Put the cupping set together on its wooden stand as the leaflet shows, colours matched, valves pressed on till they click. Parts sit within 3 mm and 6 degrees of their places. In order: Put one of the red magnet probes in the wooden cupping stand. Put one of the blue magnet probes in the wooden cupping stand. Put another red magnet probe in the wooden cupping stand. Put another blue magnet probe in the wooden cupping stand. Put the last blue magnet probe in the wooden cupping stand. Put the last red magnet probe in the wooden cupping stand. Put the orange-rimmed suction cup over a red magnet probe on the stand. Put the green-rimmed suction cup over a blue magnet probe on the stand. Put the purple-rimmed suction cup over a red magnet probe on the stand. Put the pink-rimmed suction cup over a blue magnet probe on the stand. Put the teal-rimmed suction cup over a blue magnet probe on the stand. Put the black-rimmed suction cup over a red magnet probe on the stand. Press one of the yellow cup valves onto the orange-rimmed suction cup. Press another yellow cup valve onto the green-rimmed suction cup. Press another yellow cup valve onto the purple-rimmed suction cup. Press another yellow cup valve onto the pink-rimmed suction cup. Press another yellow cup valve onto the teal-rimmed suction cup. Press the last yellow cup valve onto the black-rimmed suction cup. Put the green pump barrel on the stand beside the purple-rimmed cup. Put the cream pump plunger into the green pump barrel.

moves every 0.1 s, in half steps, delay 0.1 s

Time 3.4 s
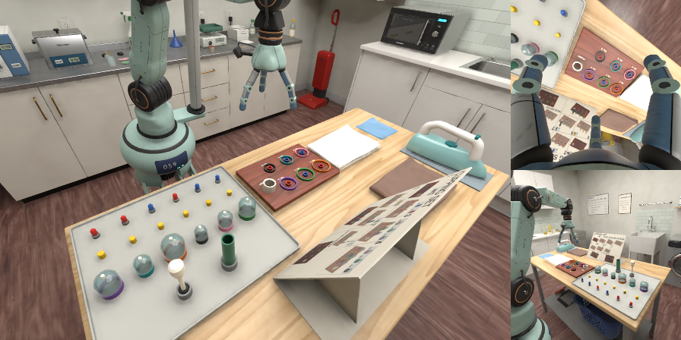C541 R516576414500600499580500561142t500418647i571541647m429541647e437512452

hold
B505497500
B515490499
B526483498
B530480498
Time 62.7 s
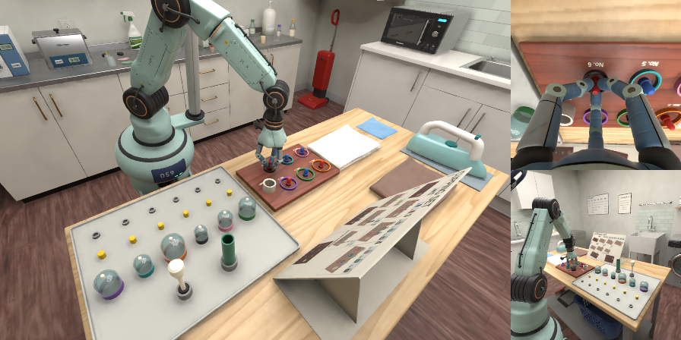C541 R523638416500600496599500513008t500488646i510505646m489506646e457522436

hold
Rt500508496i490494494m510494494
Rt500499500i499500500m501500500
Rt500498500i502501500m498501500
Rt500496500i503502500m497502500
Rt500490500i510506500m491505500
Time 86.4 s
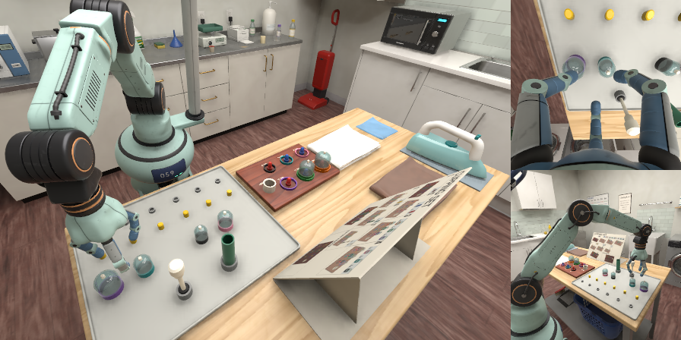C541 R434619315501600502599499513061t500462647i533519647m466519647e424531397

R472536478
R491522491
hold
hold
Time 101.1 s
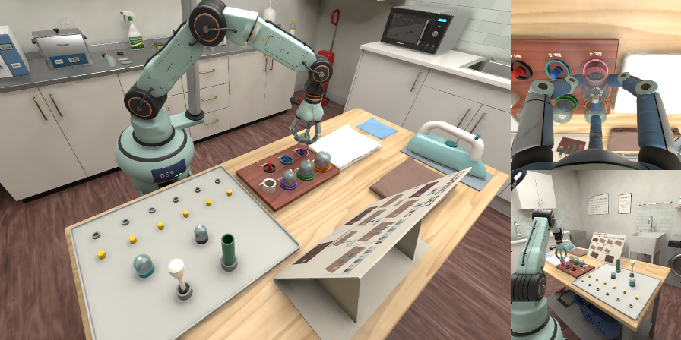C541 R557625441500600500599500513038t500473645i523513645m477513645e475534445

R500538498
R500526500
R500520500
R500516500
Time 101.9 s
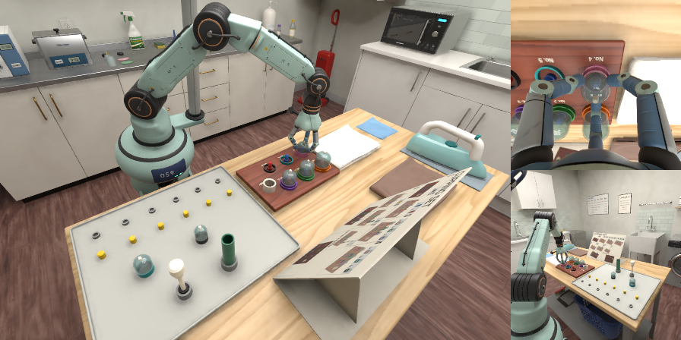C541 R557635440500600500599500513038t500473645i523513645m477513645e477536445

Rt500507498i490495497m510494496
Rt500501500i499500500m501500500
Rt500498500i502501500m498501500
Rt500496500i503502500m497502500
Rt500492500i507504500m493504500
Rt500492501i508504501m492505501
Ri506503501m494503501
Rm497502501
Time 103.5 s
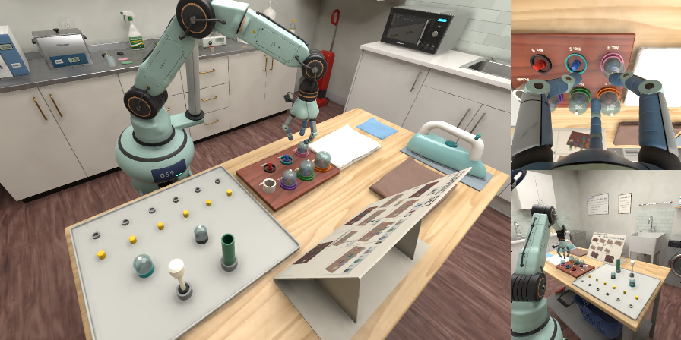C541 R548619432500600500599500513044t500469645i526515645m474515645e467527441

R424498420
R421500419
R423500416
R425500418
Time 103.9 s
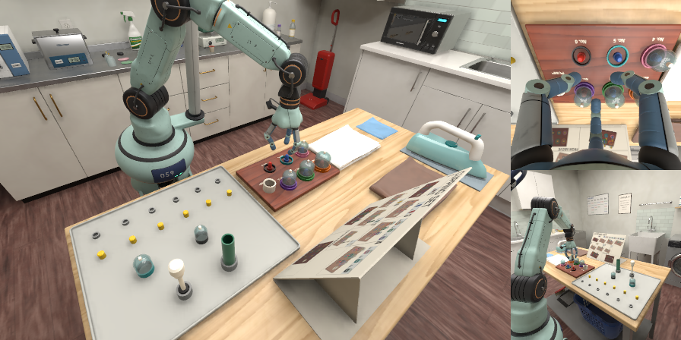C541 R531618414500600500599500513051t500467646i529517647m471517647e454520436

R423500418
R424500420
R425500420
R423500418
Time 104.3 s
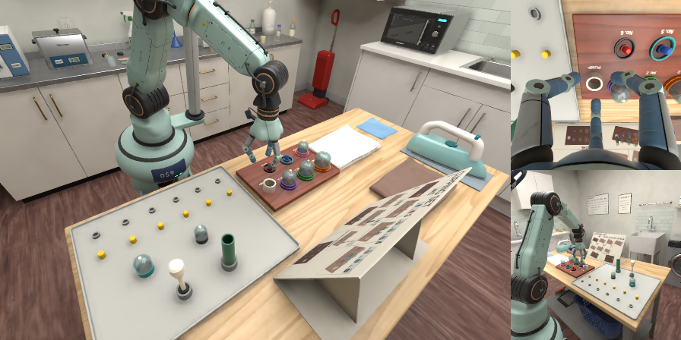C541 R514618396500600500599500513051t500466646i529517647m471517647e445517432

R423500418
R423500418500502500500
R423500418
R423500418
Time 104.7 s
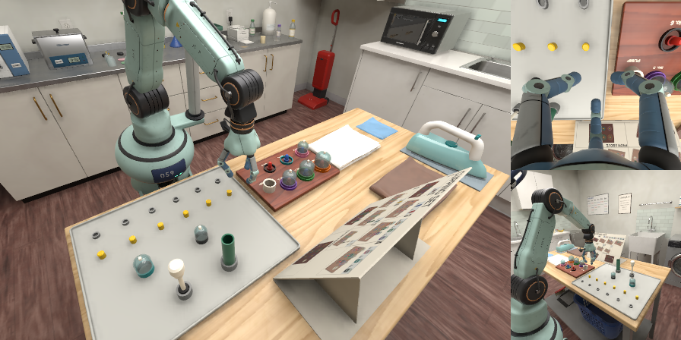C541 R497618378500600500599500512051t500466646i529517647m471517647e439515429

R425500418
R425500418
R423500418
R423500418
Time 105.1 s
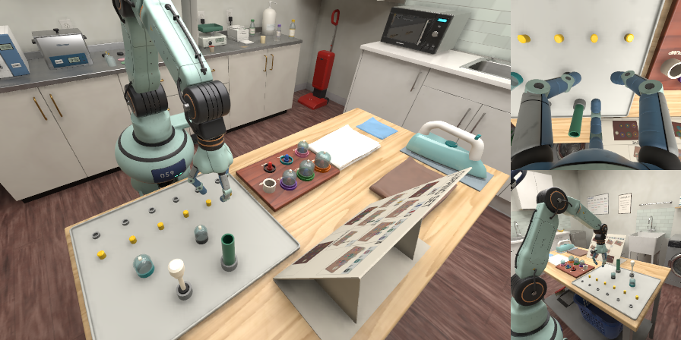C541 R480618361500600501599499512051t500466646i529517647m471517647e435516424

R423502418
R423502418
R423502418
R423506416
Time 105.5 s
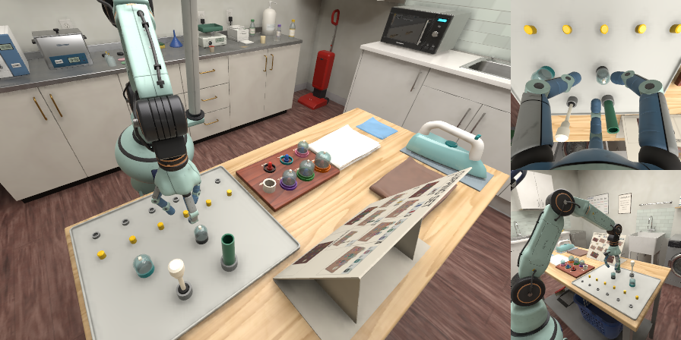C541 R463618343500600501599500512051t500466646i529517647m471517647e432520415

R428514422
R430524423
R443532440498500500500
R466536465
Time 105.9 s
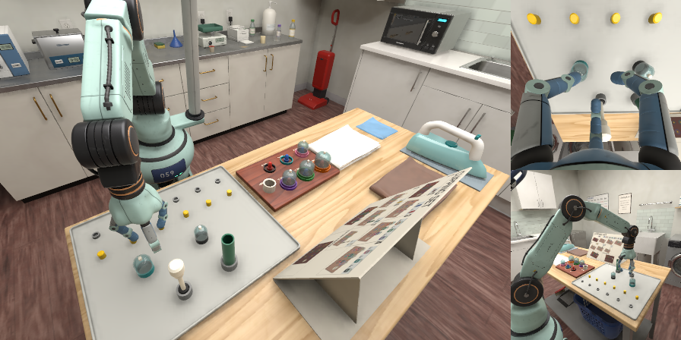C541 R447621326500600501599500512051t500466646i529517647m471517647e429526404

R485530484
R495514495
hold
hold
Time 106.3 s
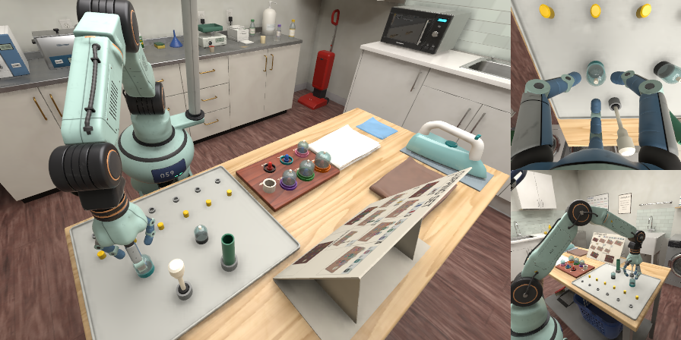C541 R442627321500600500599500512051t500466646i529517647m471517647e428530399

hold
R502516500
R502532500
R502542500
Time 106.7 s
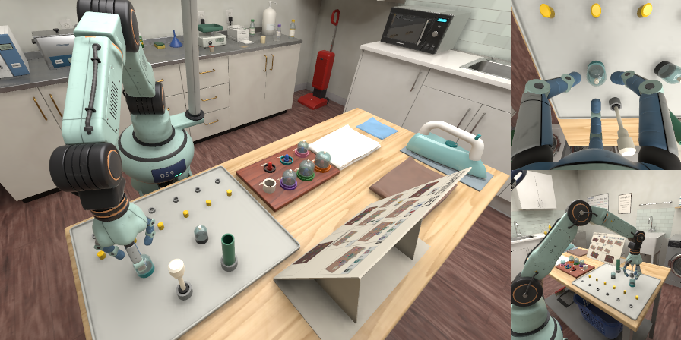C541 R442628321500600500599500512051t500466646i529517647m471517647e428530399

R502542500
R500534500
R500524500
R500512500
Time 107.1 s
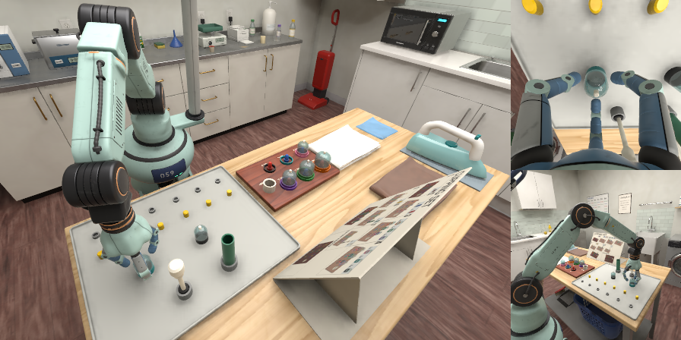C541 R442637321500600500599500512051t500466646i529517647m471517647e429533396

hold
hold
Rt500505500i495497500m505497500
Rt500502500i498499499m502498499
Rt500507498i491495497m510494497
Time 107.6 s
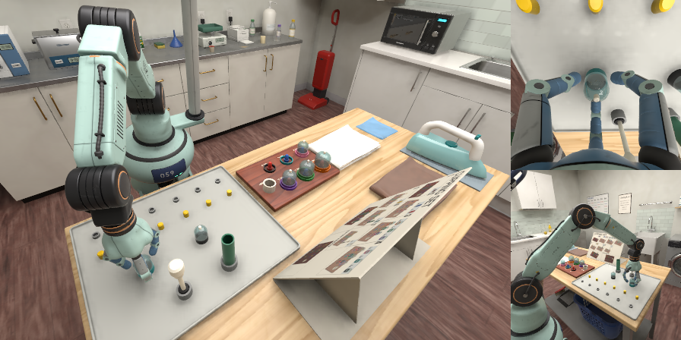C541 R442638321500600500599500512049t500467646i528516647m472517647e429534395

Rt500504500i496498500m505497500
hold
Rt500502501i503502501m497502501
Rt500501500i497498499m504498499
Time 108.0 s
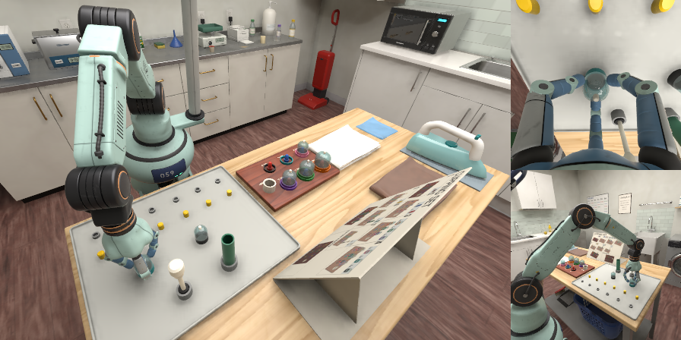C541 R442638321500600500599500512037t500473646i524514646m477513647e429534396

Rt500508497i488493495m512493495
Rt500515494i480488491m521488490
Rt500516493i479488490m521488489
R500498500i480489490
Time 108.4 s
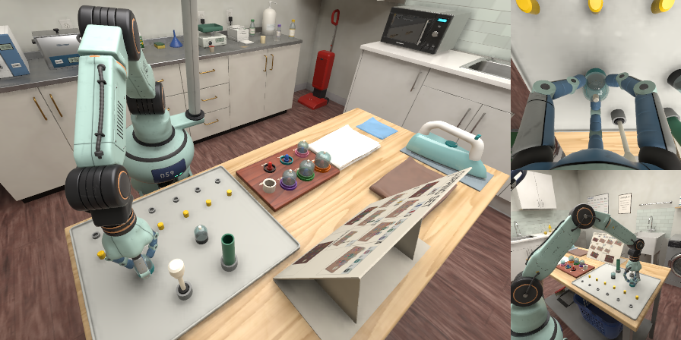C541 R442638321500600500599500512033t500475646i522512645m479512646e429534395

R500482502
R505464505
R517444518i480490490
R531432534
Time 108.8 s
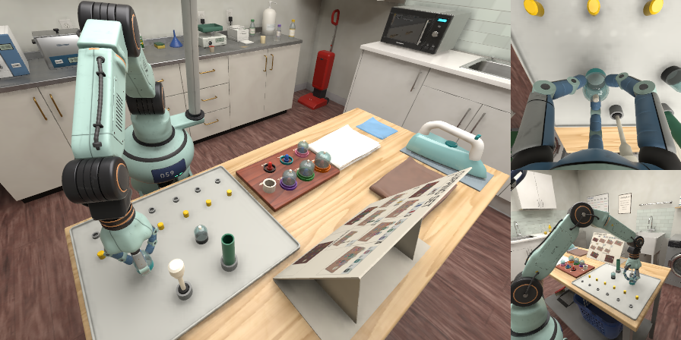C541 R443633322500600500599500512033t500475645i522512645m479512646e428532397

R546440552
R558456566
R565470573
R568482577
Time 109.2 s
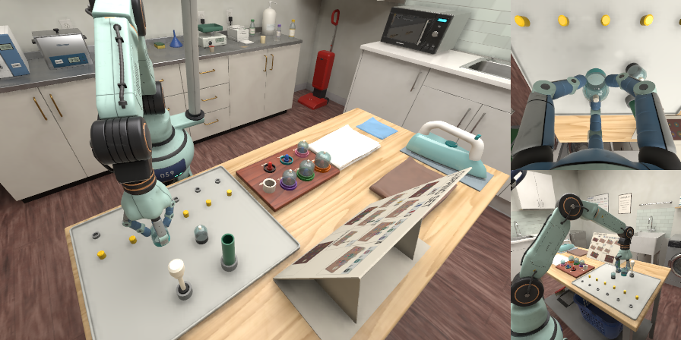C541 R454621334500600499599500512033t500475645i521512645m479512646e430524408

R570490579
R573496580
R572498578
R570500579
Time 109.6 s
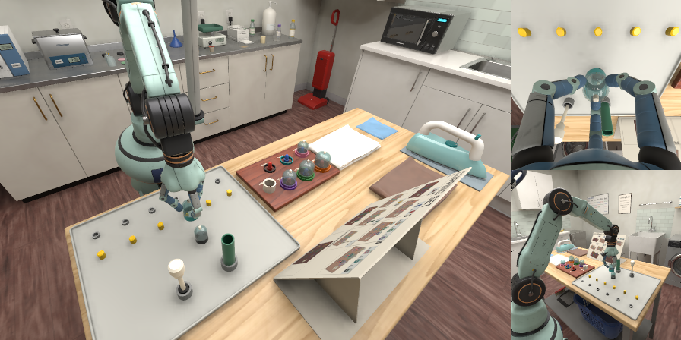C541 R469619351500600499599500512033t500475645i521512645m479512646e433518419

R570500579502500500500
R570500579
R571500581
R573500580
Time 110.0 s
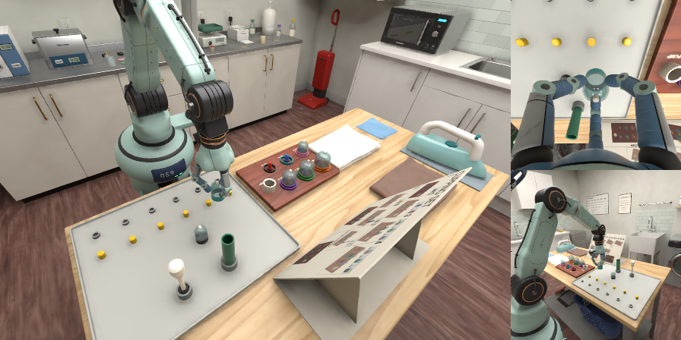C541 R487619370500600499599500512033t500475645i521512645m479512646e436515427

R570500579
R572500578
R570500579
R570500579
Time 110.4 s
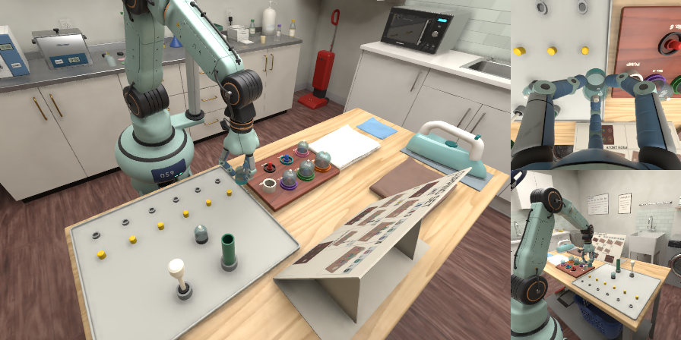C541 R500619385500600499599500512033t500475645i521512645m479512646e439515430

R570500579
R570500579
R570500579
R573500580
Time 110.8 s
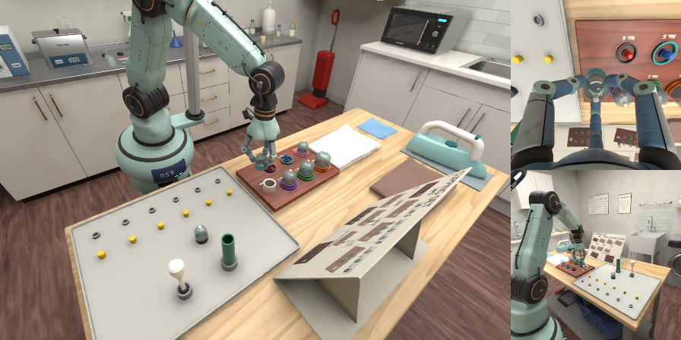C541 R516619402500600500599500512033t500475645i521512645m479512646e445516434

R570502579
R570504577500500500500
R568512575
R561520568
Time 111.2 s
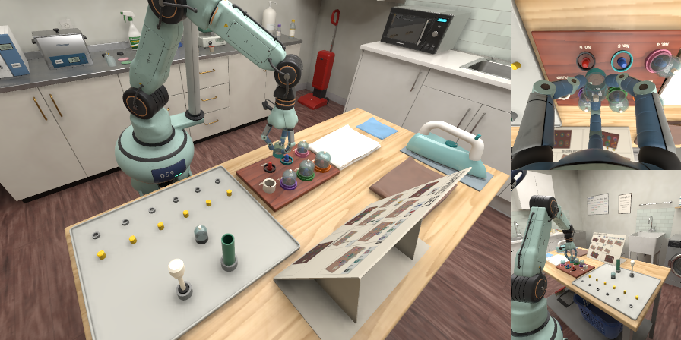C541 R532620419499600499599501512033t500475645i521512645m479512646e454520437

R544526548
R524528527
R510518511
hold
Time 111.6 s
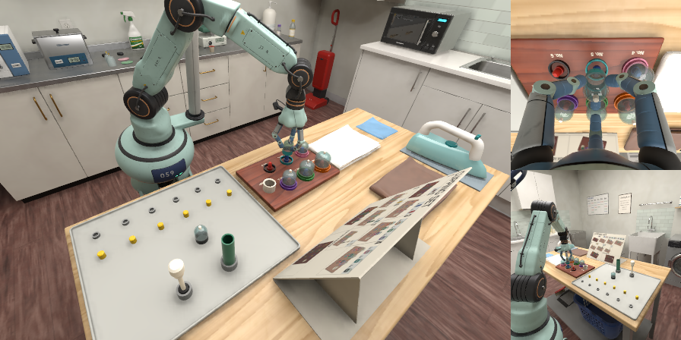C541 R540625428500600499599501512033t500475645i521512645m479512646e462524440

hold
hold
R500514498
R500528498
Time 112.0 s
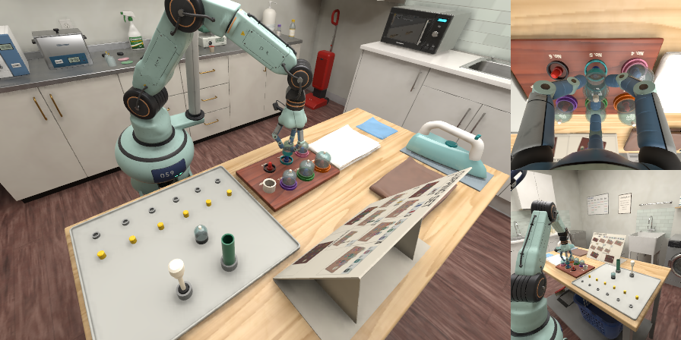C541 R540626428500600500599500512033t500475645i521512645m479512646e463524440

R500532500
R500530500
R500524500
R500516500
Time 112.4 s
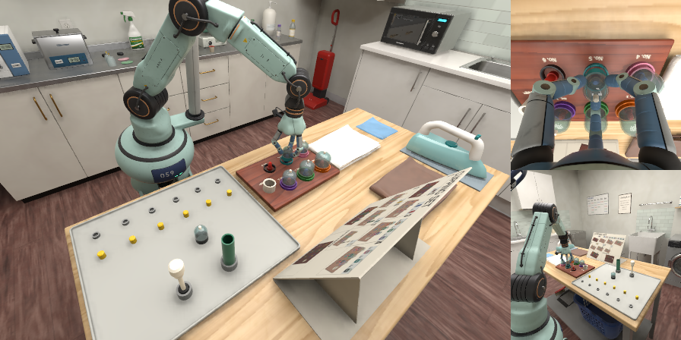C541 R540633428500600500599500512033t500475645i521512645m479512646e465526439

R500512500
R500512500t500514494m521488488
hold
R500502500
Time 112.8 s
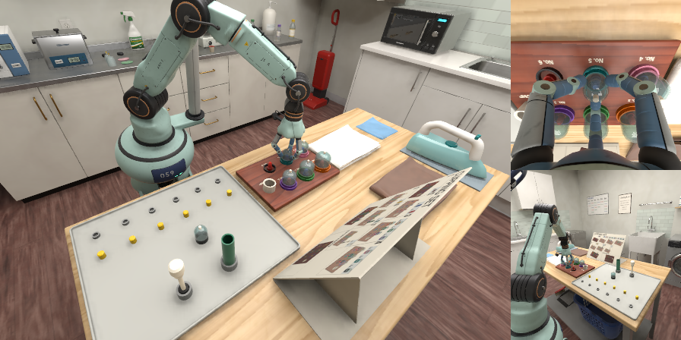C541 R540635428500600500599500512033t500475645i522512645m479511646e466527439

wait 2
Rt500507497i490495496m511494495
Rt500499500i499500500m501500500
Rt500498500i502501500m498501500
Rt500496500i503502500m497502500
Rt500492500i507504500m493505500
Rt500492501i507505501m492505501
Rt500495501i505503501m494504501
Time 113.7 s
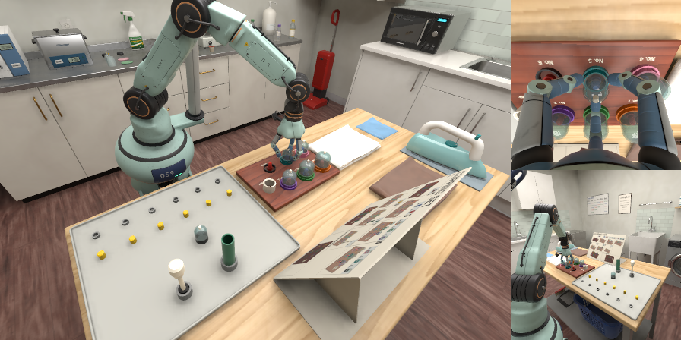C541 R540635428500600500599500512046t500468646i527515646m474515646e466527439

hold
R500490500
R500470500
R493450493t500502499i497499499m504498499
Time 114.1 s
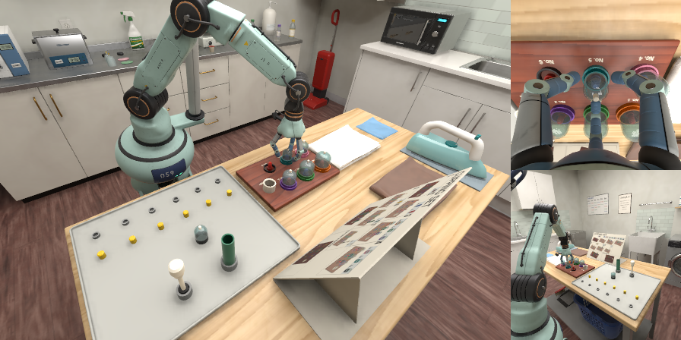C541 R540634428500600500599500512054t500465647i530517647m469518647e466527439

R483434478t500508498i490494497m511494497
R465438457t500503499i496498499m504498499
R450460435t500509498i490494497m510494497
R440482422t500498502i504502502m496502502
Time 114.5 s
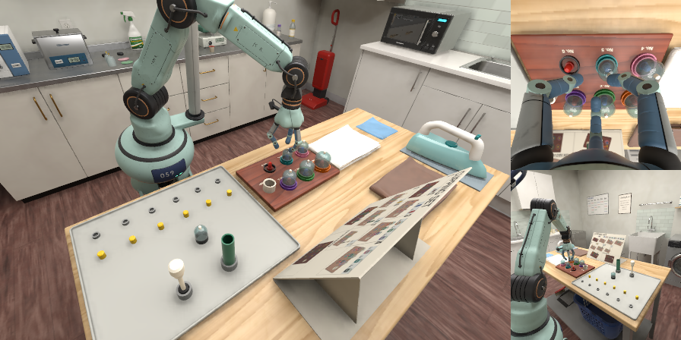C541 R534621421500600500599500512041t500470645i524514645m476514645e459522439

R435492419
R435496417t500496502
R435500417
R435500419i501501500
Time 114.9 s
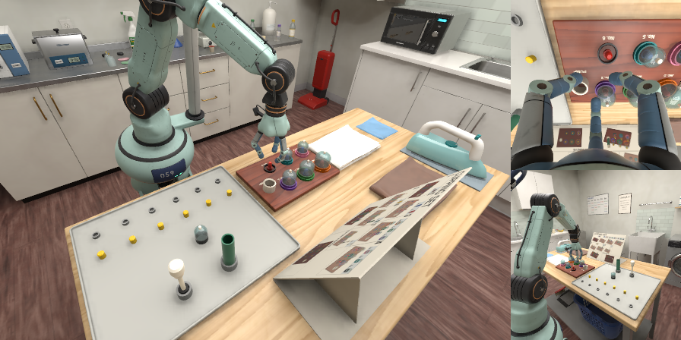C541 R520620404500600500599500512046t500469647i527515647m473516647e450518434

R435500419
R435500417
R437500416500498500500
R437500416
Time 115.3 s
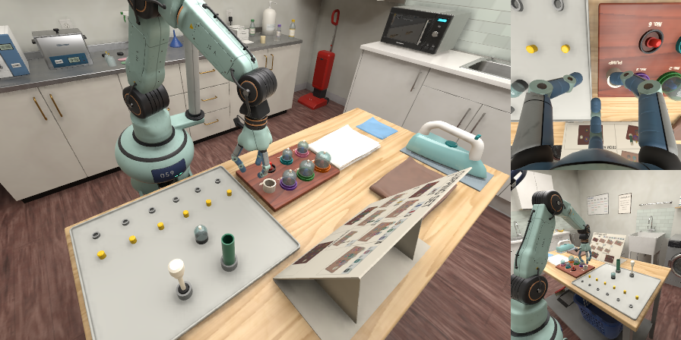C541 R506620386500600500599500512047t500469647i528516647m473516647e443517430

R435500419
R435500419
R435502417
R437504416
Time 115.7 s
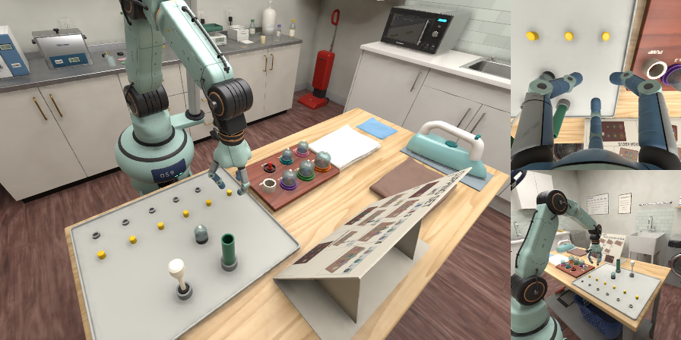C541 R492620368501600501599499513047t500469647i528516647m473516647e440517425

R437506418
R438514420
R441524426
R455530440
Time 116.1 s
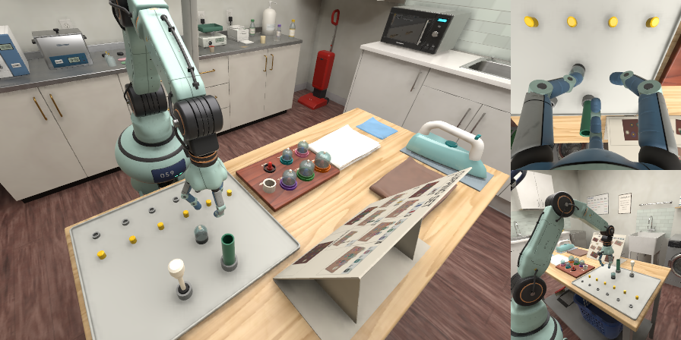C541 R478622350500600501599500513047t500469647i528516647m472516647e438520418

R472534464
R487528484
hold
R500502500
